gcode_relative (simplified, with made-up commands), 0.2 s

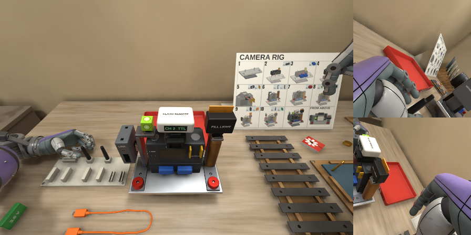R 388 -272 320, 0 0 -100, 76 64 0, 22, tips 15 21 124, 15 72 125, 6 43 74, -10 40 66. L 481 294 61, -49 -86 -11, -87 50 -1, 24, tips 14 -27 124, 24 -66 125, 6 -66 125, -10 -40 66. Base. Head 0 40. Camera 189 0 439, 77 0 -64, 0 -100 0

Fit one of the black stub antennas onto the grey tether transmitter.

T1 G91 G1 X0.0 Y0.0 Z0.0 A0.0 B0.0 C0.0 S21.9
T2 G91 G1 X0.0 Y0.0 Z0.0 A0.0 B0.0 C0.0 S19.2
T2 M100 (thumb) 0.9 -4.2 0.0
T2 M100 (index) 0.0 4.0 0.0
T2 M100 (middle) 0.0 4.0 0.0
